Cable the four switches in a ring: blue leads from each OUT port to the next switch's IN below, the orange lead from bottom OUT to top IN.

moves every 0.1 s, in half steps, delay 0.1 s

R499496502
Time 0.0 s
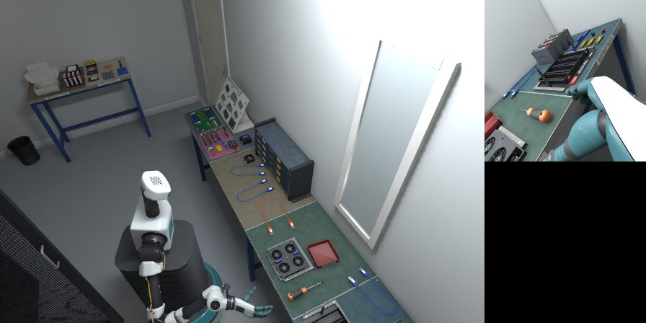C545 R501871393573540555561497421096t515488623i521606624m504606625r487607622l472604602e378887373

Rm500498500
Ri498500500m500481499r500489501l500498501
Ri496500500m500456485r500458494l502476507
Ri495500500m502446462r502437467l506446496
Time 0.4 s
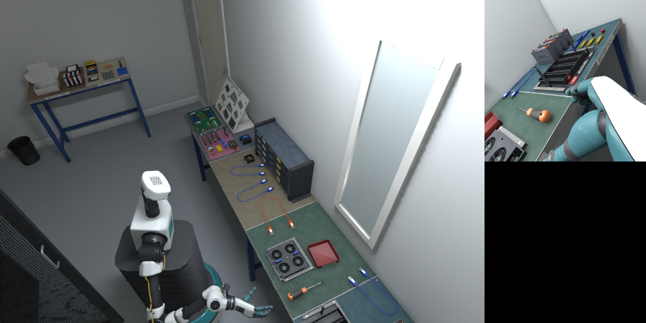C545 R501871393573540555561497421096t515488623i521606624m504600625r487604622l472604603e378887372

R499496504m502460457r503451448l507440468
Ri498500500m502484470l505463455
Rl501490466
Rm500499494l500500486
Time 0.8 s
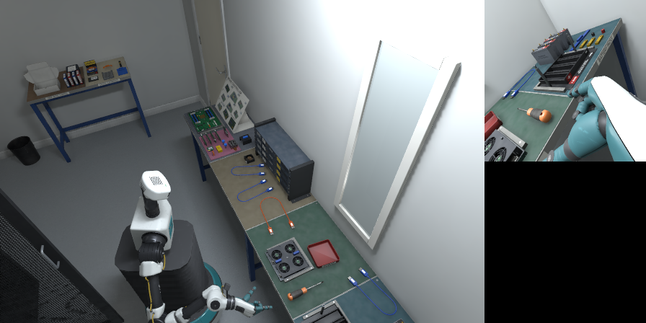C545 R501871393573540555561497421071t515488623i516605624m506544580r490540572l479538570e378887373

Rm500500496r500500495l500501494
R499492502m500500497
R499482502r500500498e497486500
R497468503r500500499e499480507
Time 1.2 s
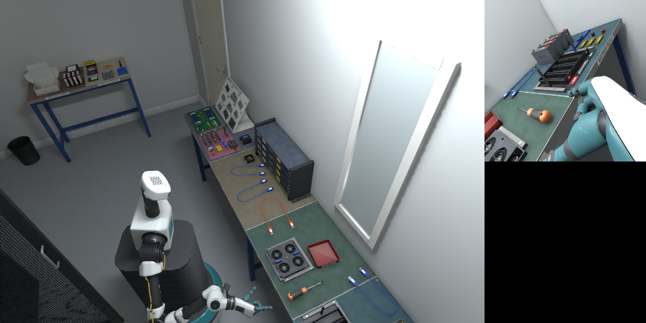C545 R501870393573540555561497421072t515488623i515606624m506544575r490540567l479539560e378887372

R497456503498500499500e499472513
R497450503e502468513
R499440502e505460510
R499444502e502460510
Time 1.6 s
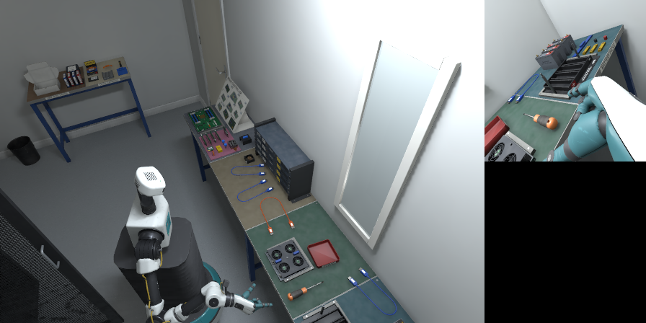C545 R500861393574540555561496421072t515488623i515606624m506544575r490540566l479539560e379882375

R499452502e499464513
R499458504e498466514
R499458504e498464511
R500456503e499462510
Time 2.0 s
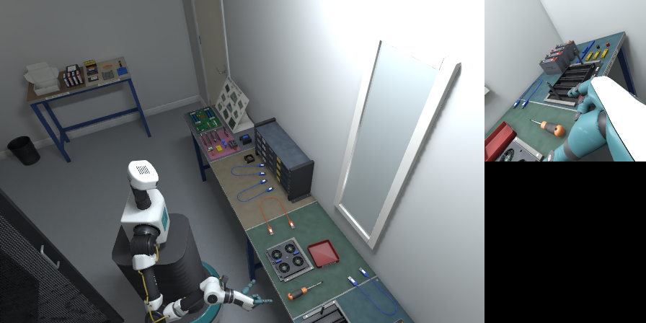C545 R500851393574540555561496421072t515488623i515606624m506544575r490540566l479539560e380874378

R499454502e499460507
R499456502e498460506
R499458502e498460506
R500454503e500460506
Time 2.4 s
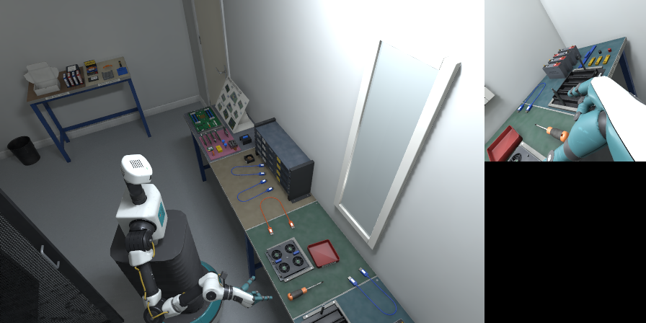C545 R500842393574540555561496421072t515488623i515606624m506544575r490540566l479539560e380866380

R500458503e499460504
R499458504e499460504
R499460504e496460505
R500458503e497458503
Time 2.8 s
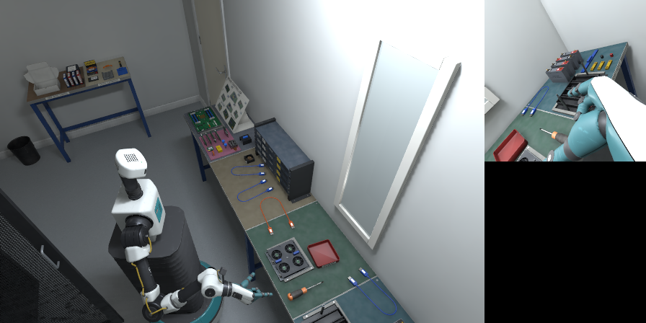C545 R500833393574540555561496421072t515488623i515606624m506544575r490540566l479539560e380858383

R500462503e497458503
R500470503e493462505
R499482502e492472503
hold
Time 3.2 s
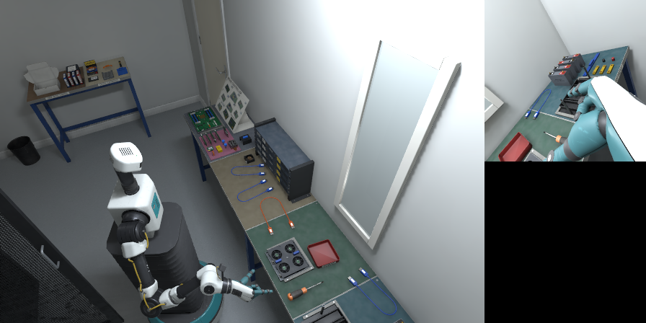C545 R501827393574540555561496421072t515488623i515606624m506544575r490540566l479539560e380851385

hold
hold
hold
hold
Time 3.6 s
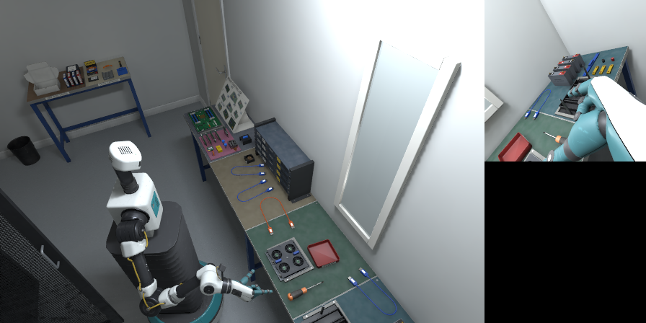C545 R501826393574540555561496421072t515488623i515606624m506544575r490540566l479539560e380849385

R495502503488494505500t500505501i500496501
R492510503474486509500t500511502i500490502
R490514502461478511500t500510503i500490503m500500499l500500499
R490516499454474510500t500524502i500477503m500500497r500500498l501500498
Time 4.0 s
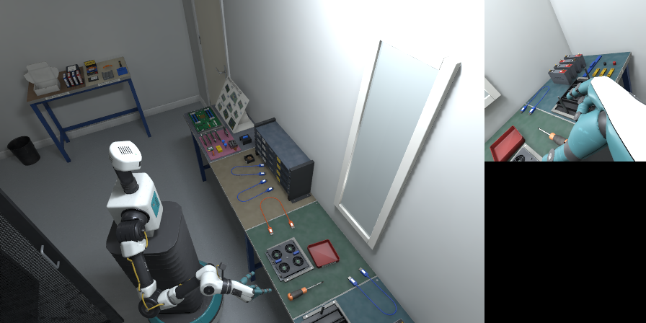C545 R500828393570547554565491424064t515493624i515600625m506544575r490540566l479539560e379848383

R492516501447470509500t500508499i500496499m500499500r500501500l501500500
R492518503442466508500t500500499i500501500m500499500r500501500
R490516505441462507500t501515498i501484498m500500499r500501498l500501499
R490516505442460505500t500504499i500496498m500500501r499500500l500500501
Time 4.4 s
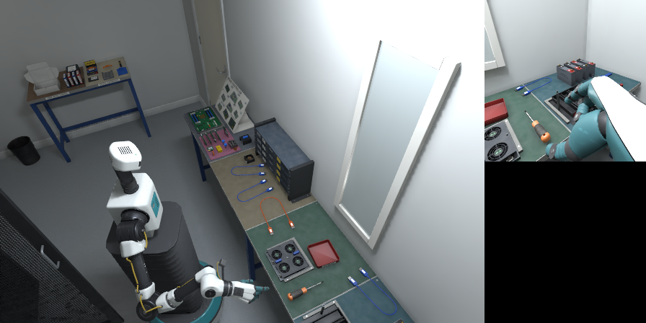C545 R497834392553573543582470452046t515506625i515591627m506543574r490540566l479539559e379844379

R489516504445458502500t500506499i500501498r500500501l500500501
R489516504448456502500t499502500i499500499
R489516504448454499500t499503500i499490500
R490516505449452498500t500503500
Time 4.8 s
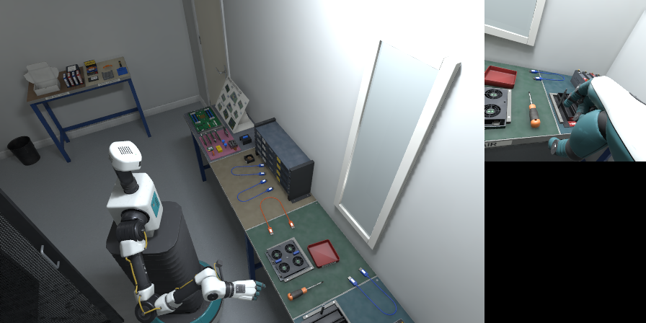C545 R495838392541587528591461488033t515515625i515583626m506543574r490540566l479539560e380841375

R490518505450452496500t500504500i500494500
R489518504450450493500t500504500i500497500
R488518505454450492500t500504500
R486520504455448490500t500507499i501491499m500501499r500500499l500500499
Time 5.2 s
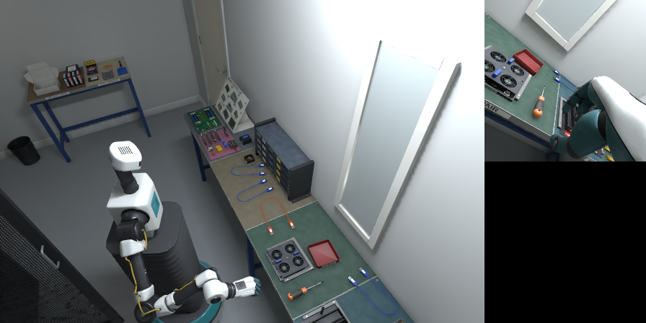C545 R492844392538592505584463541023t515520625i515573626m506543574r490541566l479539560e380838373

R487520502457448489500t500502500i500499500m500501500r500499500
R485522502457448486500
R483524501458446484500t500498500
R482526500459444486500l500500501
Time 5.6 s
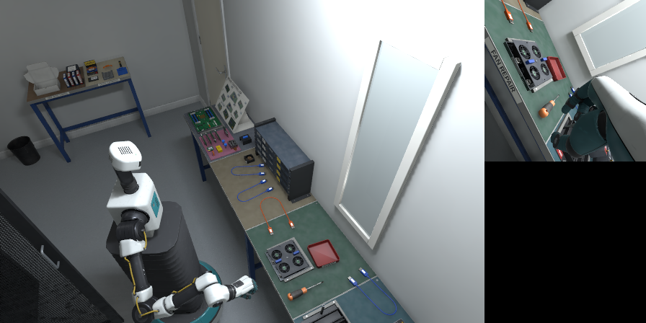C545 R490849391547588492558476578019t515523625i515571626m506544574r490540566l479539559e379835371

R482530500462444485500r500501500
R482530500468446485500
R483528498475456486500
R486522498482468487500
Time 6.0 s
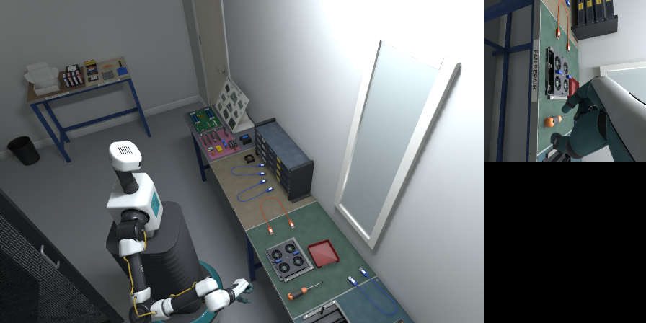C545 R486855391560580492521495598020t515522624i515571626m506544574r490540566l479539560e378833368

R492510501491484492500
hold
R500496503
hold
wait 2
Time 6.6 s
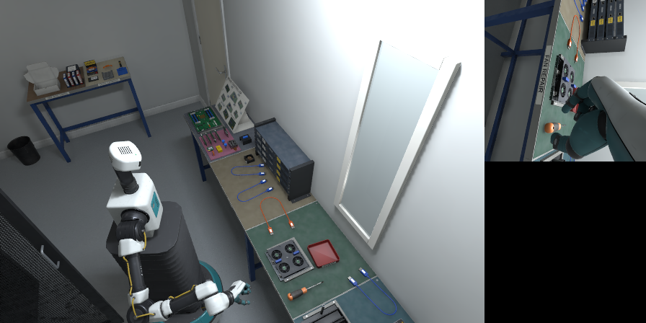C545 R485858390564577494510500599020t515522624i515571626m506544574r490541566l479539560e376832367

hold
R499494504
hold
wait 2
B500502502
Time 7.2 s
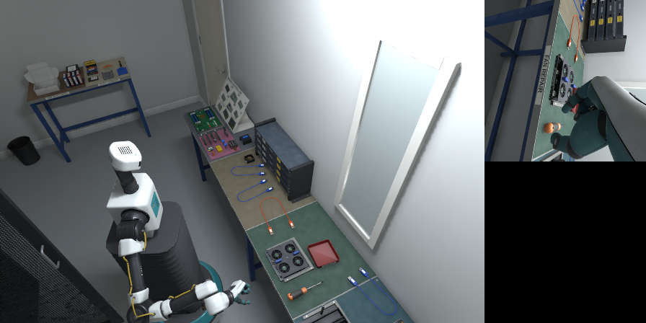C545 R485857391564577494510500599020t515522624i515571626m506544574r490541566l479539560e376832367

B501508506
B503517513
B505527520
B506536527
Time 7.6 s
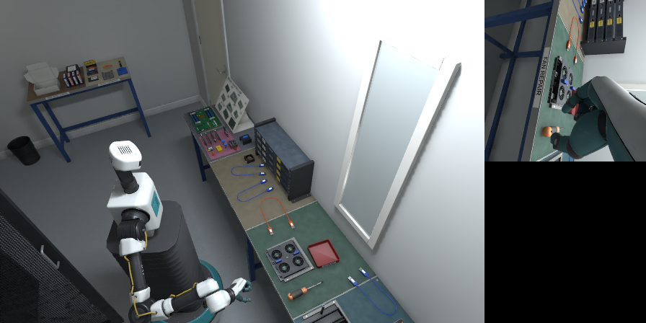C545 R486858393564577495509499600020t515522624i515571626m506544574r490541566l479539560e379832371

B507544533
B508550538
B509556543
B509562547
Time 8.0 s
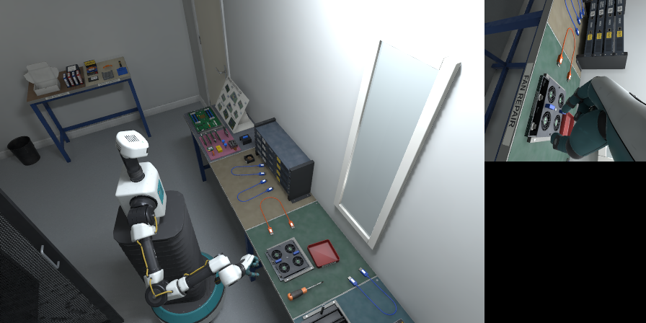C545 R497857427564577501499500600020t515522624i515571626m506544574r490541566l479539560e392832391

B509565550
B509568552
B509570553
B510570553
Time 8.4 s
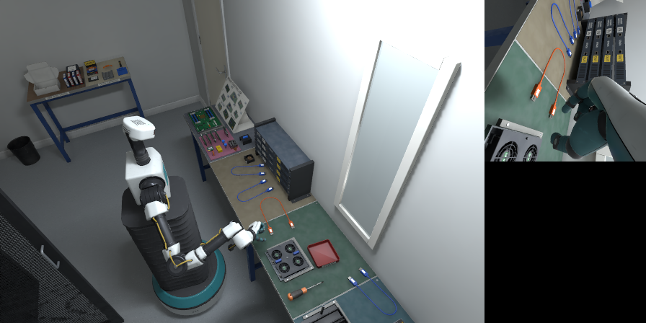C545 R507858476563577510484500599020t515522624i515571626m506544574r490541566l479539560e407832425

B510569553
B509566550
B509563548
B508557544
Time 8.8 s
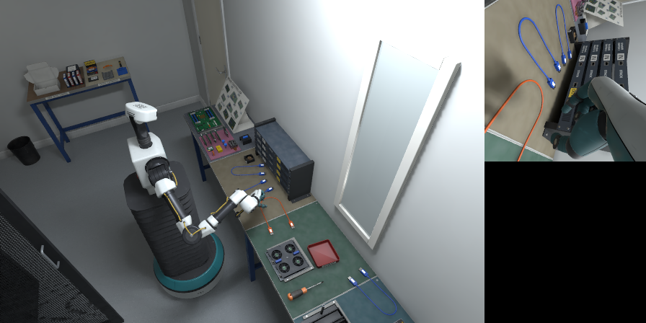C545 R509858529561577520469500595020t515522624i515571626m506544574r490541566l479539560e419832463

B507551539
B507545534
B506537528
B505529522
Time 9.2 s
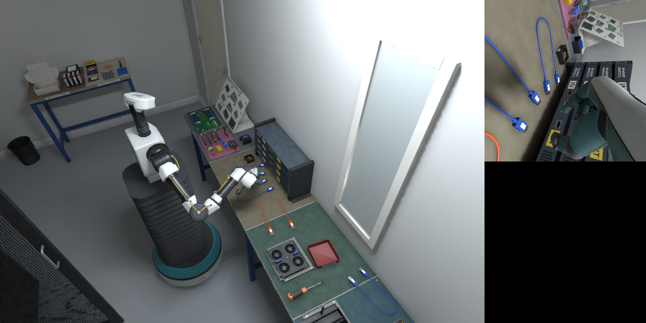C545 R504857569558577527458500591021t515522624i515571626m506544574r490541566l479539560e423831492

B503519515
B502510508
hold
hold
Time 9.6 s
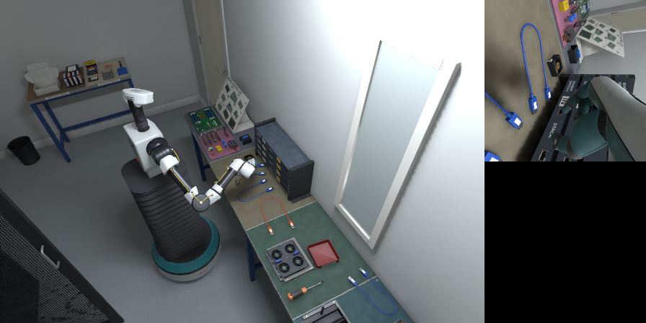C545 R501857585557577530454500589021t515522624i515571626m506544574r490541566l479539560e424831505

hold
hold
hold
hold
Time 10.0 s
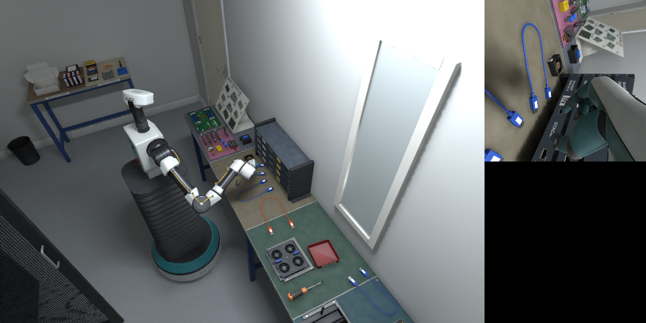C545 R502858584557577530454499589021t515522624i515571626m506544574r490541566l479539560e424832505

hold
hold
hold
R500520503
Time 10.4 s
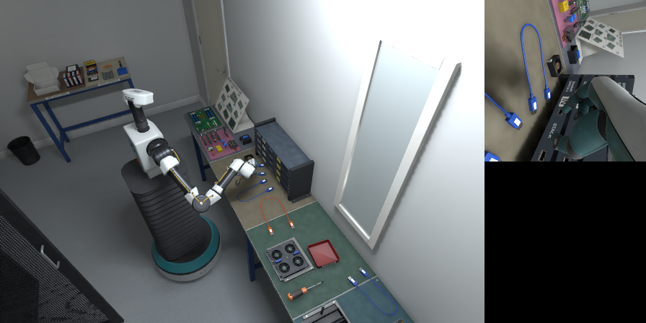C545 R501857585557577530454500589021t515522624i515571626m506544574r490541566l479539560e424832505

R502546507
R505570507500498500500
R505580507
R503570505
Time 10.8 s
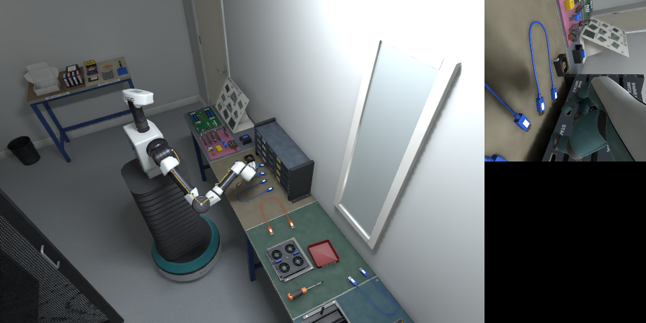C545 R502867585557577531453499588021t515522624i515571626m506544574r490541566l479539560e422838509

R500548503498500499500
R499522502
R497506500
hold
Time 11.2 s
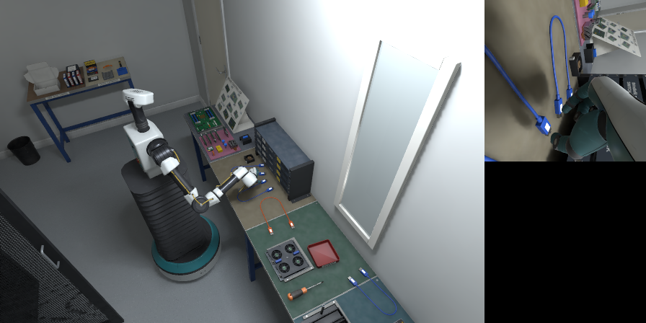C545 R503878586557576531453500588021t515522624i515571626m506544574r490541566l479539560e419844515

hold
R509510508
R521526513
R525538517502500501500
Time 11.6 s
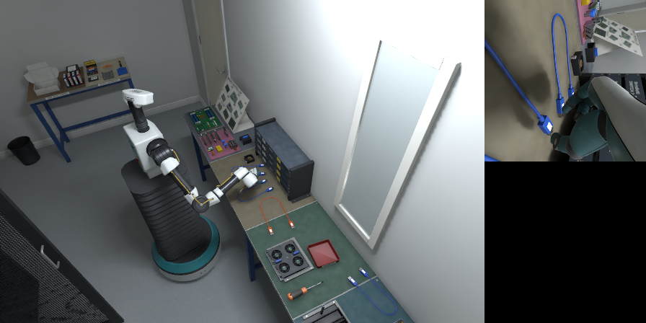C545 R504880587557576530453500588021t515522624i515571626m506544574r490541566l479539560e419845516

R524540516
R513534509
R503526503
R497514500
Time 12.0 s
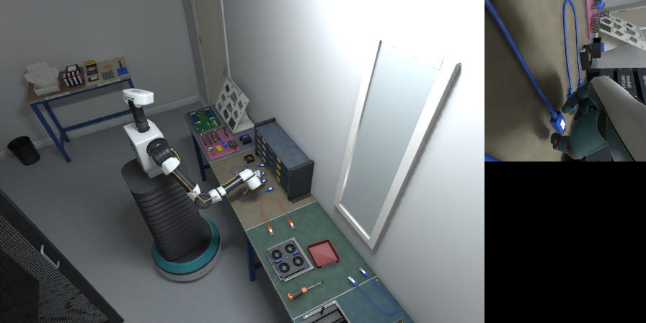C545 R509889589556577531453499588021t515522624i515571626m506544574r490541566l479539560e421848526

hold
hold
Rt501505500i500493499
hold
Ri500494500
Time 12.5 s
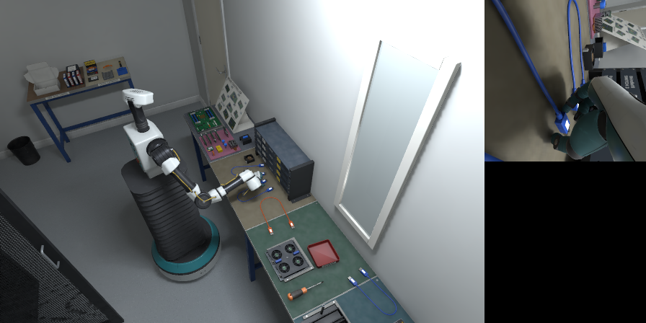C545 R509890589556577531453499588020t514522624i515570626m506544574r490541566l479539560e421849526

Rt501505500i500496500
Rt501505500i500495500
Rt501505500i501494500
Rt501505500i501494500
